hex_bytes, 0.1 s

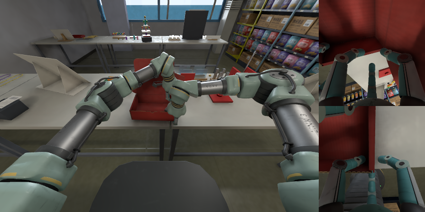R 86 466 403, 2 97 26, 85 12 -52, 35, tips 0 -26 147, 22 13 146, -22 12 146. L 89 403 527, 27 93 23, -39 -11 91, 43, tips 0 32 149, 24 -14 148, -25 -14 149. Base. Head 0 42. Camera 506, 0 68 73, 100 0 0

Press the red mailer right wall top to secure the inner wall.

81A80576B8008008008AD80077C7FB85E8368007A183180086A7FE7A180080080065A80083B7F6800800800800800800800800800800800
